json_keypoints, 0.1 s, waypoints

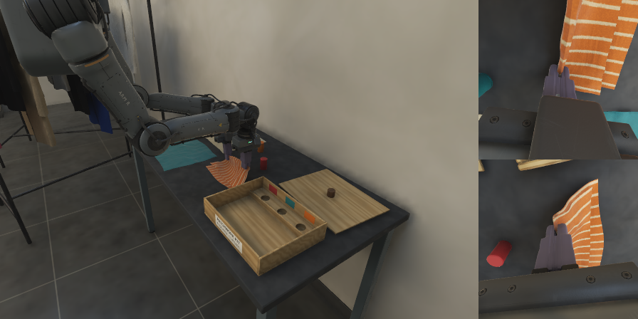R 507 -75 843, 0 0 -100, -98 -22 0, 2. L 495 97 793, 1 -26 -97, -100 -5 0, 2. Base. Camera 136 -971 1402, 31 82 -48, 93 -36 1
{"right": {"points": [506.8, -74.6, 963.1, 517.8, -72.2, 843.1, 495.9, -77.1, 843.1]}, "left": {"points": [493.9, 128.2, 909.4, 484.4, 96.9, 793.4, 506.5, 98.0, 793.4]}, "base": [0.0, 0.0, 0.000]}

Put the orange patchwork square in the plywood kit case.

{"right": {"points": [503.3, -74.7, 967.5, 513.4, -72.3, 847.4, 493.1, -77.1, 847.5]}, "left": {"points": [481.7, 124.7, 933.8, 472.8, 97.8, 816.7, 492.7, 99.4, 816.6]}}
